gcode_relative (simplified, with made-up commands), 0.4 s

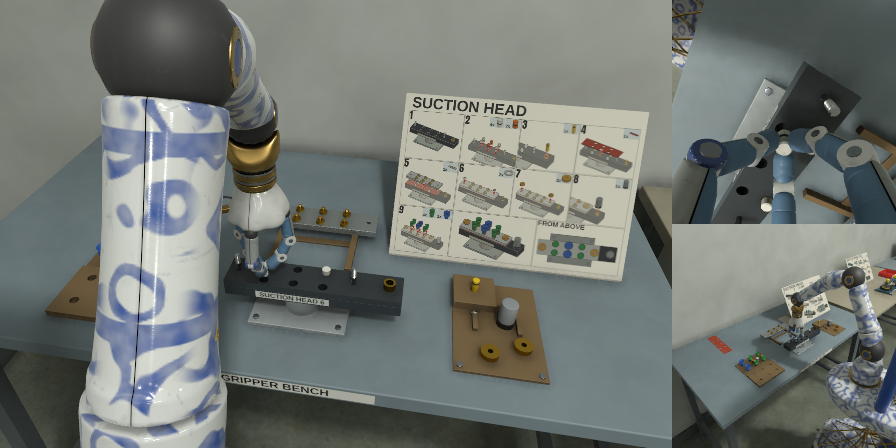R 491 -28 951, 0 0 -100, 98 -17 0, 9, tips 0 -12 146, 11 6 146, -10 6 146. Base. Camera -140 -131 1494, 81 -1 -59, -1 -100 1

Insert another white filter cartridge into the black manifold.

G91 G1 X-1.4 Y0.2 Z-3.4 A0.0 B0.0 C0.0 S0.0
